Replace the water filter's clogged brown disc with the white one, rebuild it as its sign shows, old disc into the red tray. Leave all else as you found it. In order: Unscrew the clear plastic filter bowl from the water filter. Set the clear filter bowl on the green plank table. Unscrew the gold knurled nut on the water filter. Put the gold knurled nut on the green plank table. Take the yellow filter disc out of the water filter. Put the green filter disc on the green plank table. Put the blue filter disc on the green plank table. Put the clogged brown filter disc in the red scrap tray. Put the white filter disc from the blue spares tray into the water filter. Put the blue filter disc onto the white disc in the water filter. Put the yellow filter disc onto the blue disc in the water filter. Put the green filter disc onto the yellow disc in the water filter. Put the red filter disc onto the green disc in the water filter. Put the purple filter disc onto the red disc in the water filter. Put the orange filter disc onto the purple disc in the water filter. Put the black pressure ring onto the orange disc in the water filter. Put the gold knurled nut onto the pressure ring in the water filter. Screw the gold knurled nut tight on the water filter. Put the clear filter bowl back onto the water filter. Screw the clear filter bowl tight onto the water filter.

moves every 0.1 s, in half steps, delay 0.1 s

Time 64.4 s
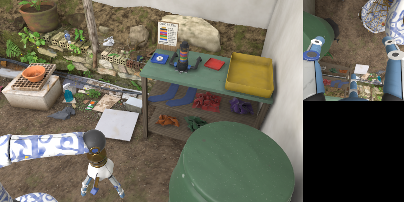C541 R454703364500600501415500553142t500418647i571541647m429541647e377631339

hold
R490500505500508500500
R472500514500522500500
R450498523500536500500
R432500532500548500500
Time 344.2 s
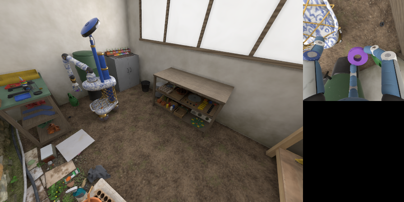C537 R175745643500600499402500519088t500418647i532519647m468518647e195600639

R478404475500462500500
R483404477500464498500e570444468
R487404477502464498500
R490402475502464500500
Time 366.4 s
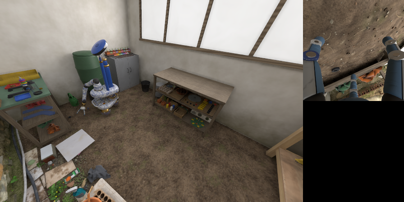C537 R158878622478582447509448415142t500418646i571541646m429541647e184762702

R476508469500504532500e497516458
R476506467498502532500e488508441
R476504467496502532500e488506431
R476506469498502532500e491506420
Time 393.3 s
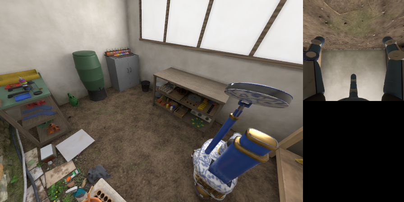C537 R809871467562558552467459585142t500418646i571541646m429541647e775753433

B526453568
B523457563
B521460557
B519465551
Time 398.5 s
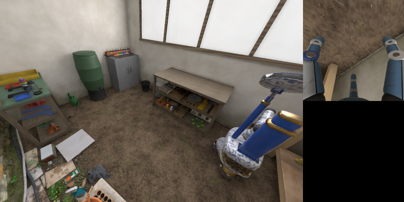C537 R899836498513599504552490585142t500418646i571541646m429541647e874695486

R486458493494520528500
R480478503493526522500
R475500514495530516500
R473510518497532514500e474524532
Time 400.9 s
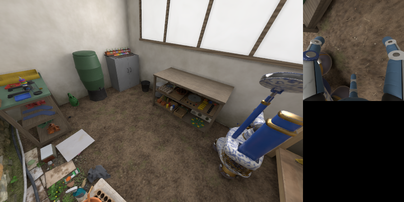C537 R862844517457588521580548463142t500418646i571541646m429541647e864711499

R451504521516516525500
R447502523520512527500
R445500523520510527500
R445500523520510529500
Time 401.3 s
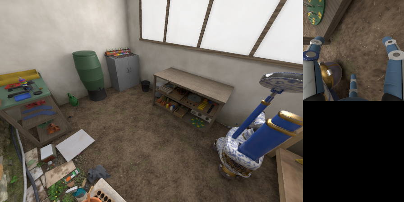C537 R851844523444575536565566462142t500418646i571541646m429541647e870717495

R445502521520510529500e523548479
R445504521520510529500e519552479
R445502521520510527500e513552481
R445502521520512527500
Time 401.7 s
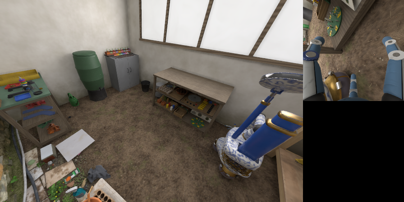C537 R837844529433553552544584469142t500418646i571541646m429541647e874728490

R443504521520512529500
R445502523520512529500
R449502521518510525500
R467502512511506515500
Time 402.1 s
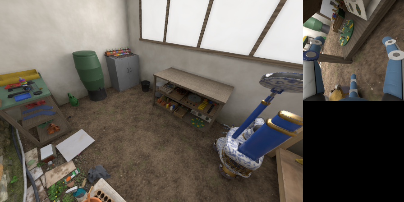C537 R826844534429534562526594478142t500418646i571541646m429541647e874742486

R488500505504502506500
hold
hold
hold
R502508498e498508502
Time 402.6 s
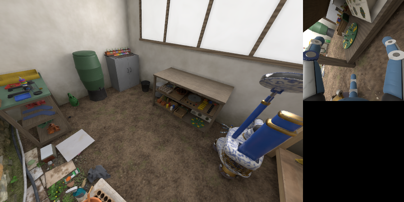C537 R825844534429531563523595479142t500418646i571541646m429541647e874744485

R500520498e498522502
R500534500e500536500
R500544500e500546498
R500552500e496552498
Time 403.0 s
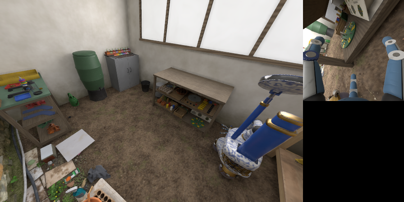C537 R825851534429531563523595479142t500418646i571541646m429541647e874751485

R500544500e498546500
R500540500e500542500
R500538500e500540500
R500536500e500538500
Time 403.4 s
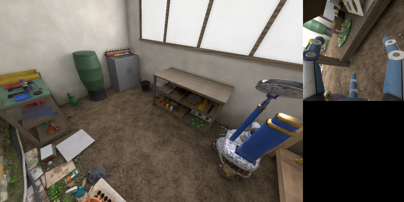C537 R825861534429531563523595479142t500418646i571541646m429541647e873761485

R500534500e500536500
R500534500e500534500
R500532500e500534500
R500530500e500532500
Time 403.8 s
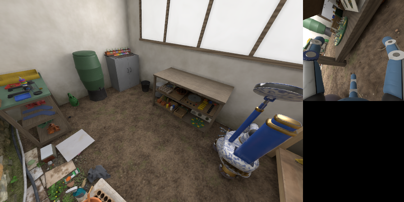C537 R825869534429531563523595479142t500418646i571541646m429541647e873768485

R500530500e500532500
R500530500e500532500
R500526500e502526502
R500514500e504516504
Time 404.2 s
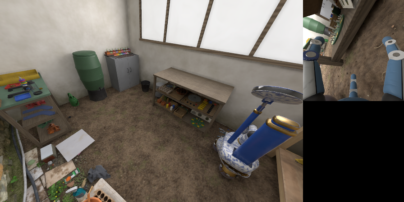C537 R825875534429531563523595479142t500418646i571541646m429541647e874774485

hold
hold
hold
hold
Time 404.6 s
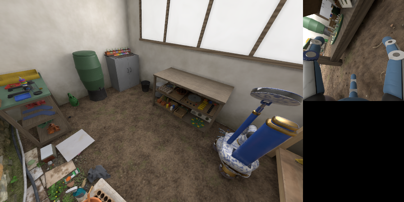C537 R825875534429531563523595479142t500418646i571541646m429541647e874775485

hold
B504500499
B510500499
B519500500
B527500500
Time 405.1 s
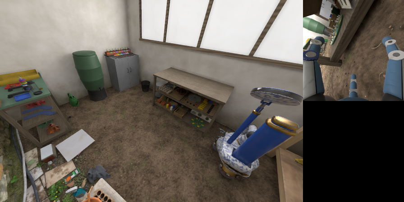C537 R827875536429531563523595479142t500418646i571541646m429541647e877775488

B535500500
B540501500
B545501500
B547501499
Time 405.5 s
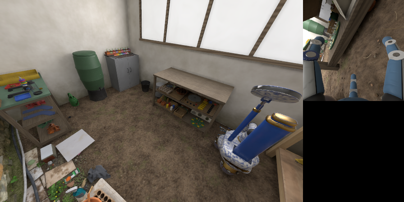C537 R837875548429531563523595479142t500418646i571541646m429541647e888775501

B548500499
B547500500
B545500500
B540501500
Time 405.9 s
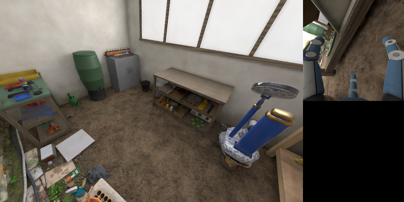C537 R851875564429531563523595479142t500418646i571541646m429541647e902775516

B534501500
B527500500
B519500500
B511500500
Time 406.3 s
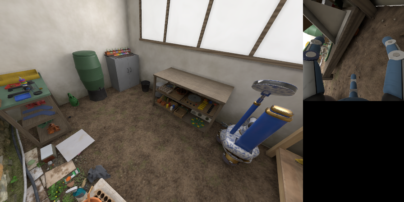C537 R861875574429531563523595479142t500418646i571541646m429541647e910775525

hold
hold
hold
hold
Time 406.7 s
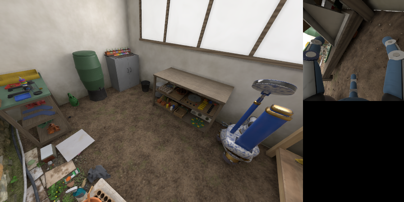C537 R862875575429531564523595479142t500418646i571541646m429541647e911775526

B500501500
B501509500
B502523501
B502534501
B502534501
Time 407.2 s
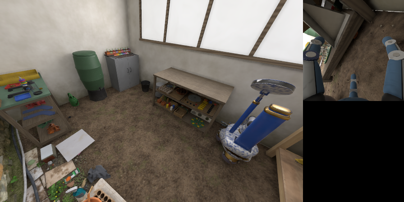C537 R857875580429531563523595479142t500418646i571541646m429541647e904775532

B501524501
hold
hold
hold
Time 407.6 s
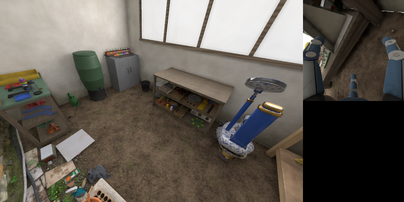C537 R851875586429531563523595479142t500418646i571541646m429541647e900775537

hold
hold
R500506500
R500516500e500516500
R500522500e502522500
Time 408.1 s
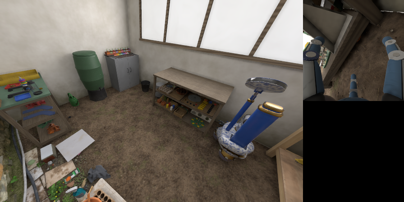C537 R851876586429531563523595479142t500418646i571541646m429541647e900777537

R500516500e502516500
hold
hold
hold
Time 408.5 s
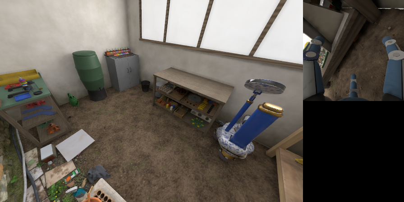C537 R851879586429531563523595479142t500418646i571541646m429541647e900779537

hold
Ri496498501m502499500
Ri490494503m509495503
hold
Ri491495502m509495502
Ri493496501m507496501
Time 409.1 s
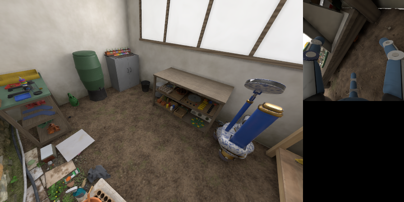C537 R851879586429531563523595479136t500418646i563536649m436537649e900779537

Ri494496501m506497501
Ri494496500m506497500
Ri495497500m505497500
Ri495497500m505497500
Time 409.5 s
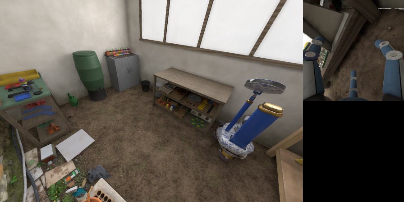C537 R851879586429531563523595479124t500418646i555532650m444533650e900779537

Ri495497499m505497499
Ri495498499m505497499
Ri496498499m505497499
R498500502i496498499m505497499
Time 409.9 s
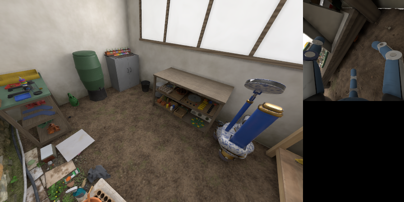C537 R851879586429531563523595479115t500418646i549528649m450529649e900779537

R487504513502500502500i496497499m505497499
R474508526504500504500i496497499m505497499
R468510532504500504500i496498498m504497498
R468510532504500504500m503498499
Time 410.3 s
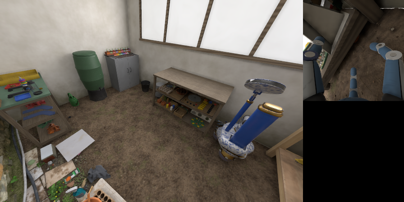C537 R847880589428529564522596481107t500418646i545525648m455526648e897782538

R468512530504500504500i498499499
R468510530504500504500
R468510532504502504500
R470510530502502504500
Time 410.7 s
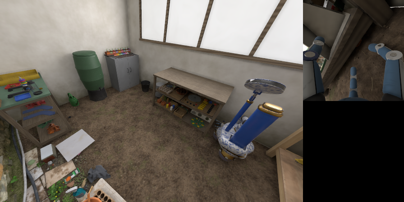C537 R840883596427524564519597484104t500418646i542524646m458524647e892788539

R483506519
R494502506
hold
hold
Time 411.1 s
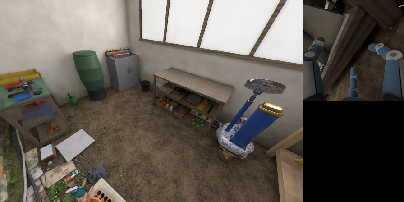C537 R837884600428523565517597485104t500418646i542524646m458524647e890790540

Rt500491496
hold
hold
Rt500495498
Rt500496498
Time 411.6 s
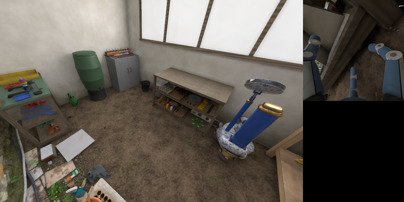C537 R837884600428523565517597485109t500410643i542524646m458524647e890790540

Rt500496498
hold
hold
hold
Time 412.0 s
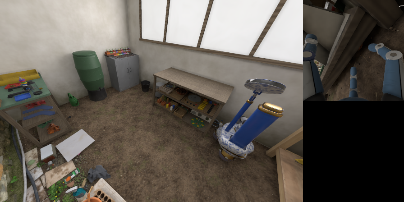C537 R837884600428523565517597485112t500405640i542524646m458524647e890790540

Rt500495497
Rt500486490
Rt500486489
Rt500488490
Rt500493494
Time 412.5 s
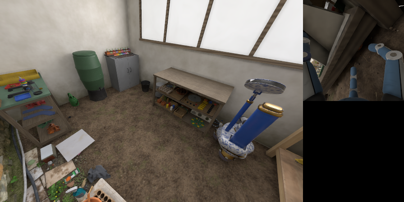C537 R837884600428523565517597485122t500391630i542524646m458524647e890790540

Rt500497497
Rt500498498
hold
Rt500501501
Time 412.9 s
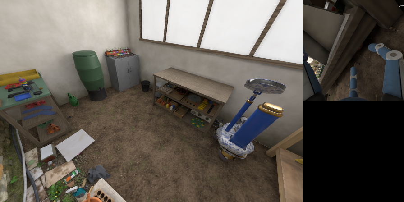C537 R837884600428523565517597485124t500387627i542524646m458524647e890790540

hold
hold
Rt500498498i497498500m503498500
Rt500496496
Rm503498500
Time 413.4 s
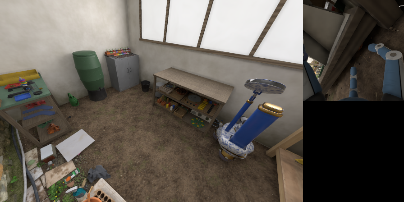C537 R837884600428523565517597485122t500387626i540523646m459523647e890790540

Rt500499499
Rt500501500
hold
Rt500501500
Rt500502501
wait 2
R496506504502500502500
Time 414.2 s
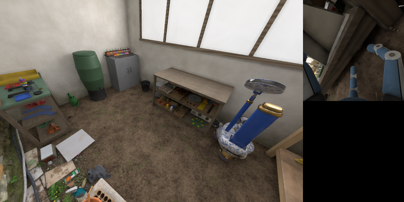C537 R837884600428523565517597485119t500388626i539523646m461523647e890790540

R491512509
R489516509502500502500
R489514511502500502500
R485508513
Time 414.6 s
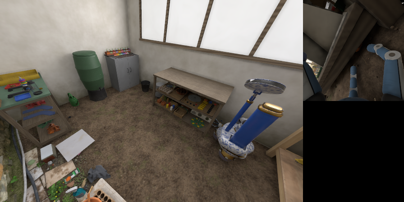C537 R834887602427521565515598486119t500388626i539523646m461523647e887795540

R483502517
R481500517
R481500517
R479500517
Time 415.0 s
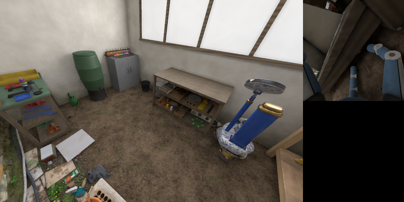C537 R831887605427521565516598486119t500388626i539523646m461523647e884796541

R479500517
R481500517
R481500517
R481498519
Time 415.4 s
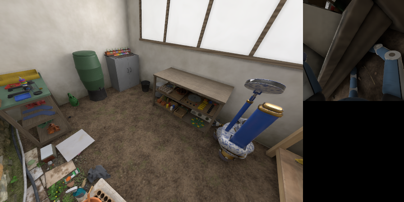C537 R826887609427521565515598486119t500388626i539523646m461523647e880797542

R481498517e481502511
R483500513
R489502511
R491502511
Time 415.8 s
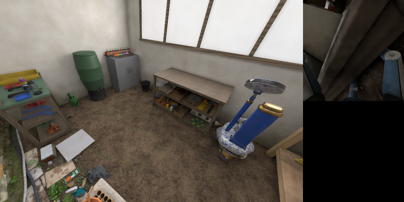C537 R823887612427521565516598486119t500388626i539523646m461523647e877798544

R489500509
hold
R498500502
hold
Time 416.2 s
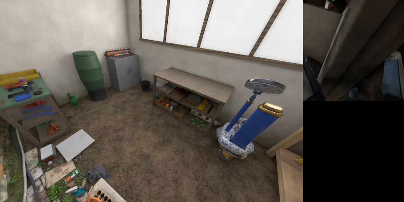C537 R821887613427521565516598486119t500388626i539523646m461523647e876798544

hold
R498500502
R496500504
R496500504
hold
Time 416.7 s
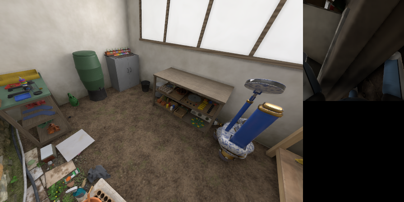C537 R821888614427521565516598486119t500388626i539523646m461523647e875799544

hold
hold
Ri492495500m508495500
hold
hold
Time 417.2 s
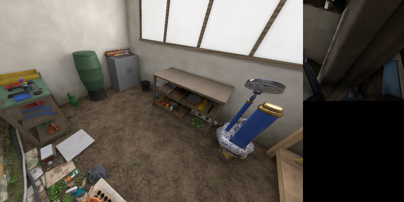C537 R821888614427521565516598486112t500388626i535520646m465520647e875799545

hold
Ri497499500m502499499
Ri496499500m504499499
Ri495499500m505499499
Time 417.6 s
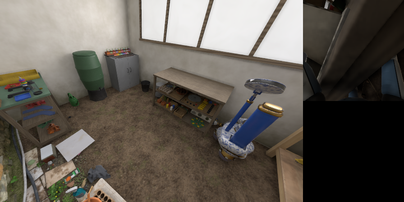C537 R821888614427521565516598486107t500388626i532518647m468518646e875799545

Ri494499500m506500499
Ri494500500m506500500
Ri494500499m507500499
Ri494501498
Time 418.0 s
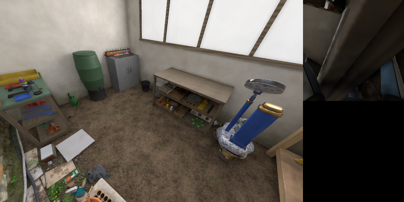C537 R821888614427521565516598486106t500388626i531517647m469518647e875799544

hold
R502500498
R506500494
R511500491
R513500489
R513500487
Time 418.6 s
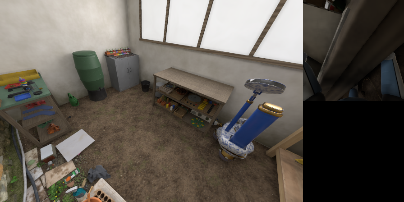C537 R822887613427521565516598486105t500388626i530517646m469518647e877798544

R513500487
R515500485
R519500483
R523500481
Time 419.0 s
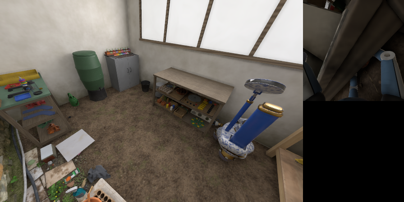C537 R825887610427521565516598486105t500388626i530517646m470519647e880797543

R525500478
R527500476
R527498476
R527498476
